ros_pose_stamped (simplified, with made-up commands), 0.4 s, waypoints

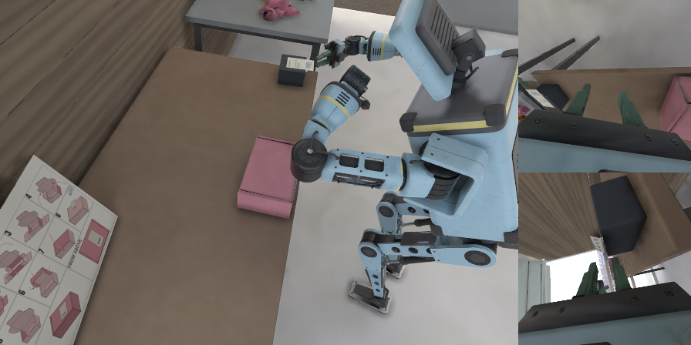R 650 -301 861, 36 93 -5, -2 -4 -100, 26. L 471 37 912, 36 -22 -91, 8 97 -21, 50. Base. Camera 191 1047 1762, 29 -57 -77, -85 -52 6
right_pose: {position: {x: 0.6504, y: -0.3010, z: 0.8608}, orientation: {x: -0.711, y: 0.136, z: -0.125, w: 0.678}}
right_gripper: {position: 0.0258}
left_pose: {position: {x: 0.4713, y: 0.0370, z: 0.9118}, orientation: {x: 0.018, y: 0.976, z: -0.111, w: 0.186}}
left_gripper: {position: 0.0502}
base: {forward: 0.0000, left: 0.0000, turn_left: 0.000}

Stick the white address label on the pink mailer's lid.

right_pose: {position: {x: 0.6624, y: -0.2815, z: 0.8562}, orientation: {x: -0.712, y: 0.136, z: -0.126, w: 0.678}}
left_pose: {position: {x: 0.4710, y: 0.0373, z: 0.9118}, orientation: {x: 0.018, y: 0.976, z: -0.111, w: 0.186}}
base: {forward: 0.0000, left: 0.0001, turn_left: 0.000}
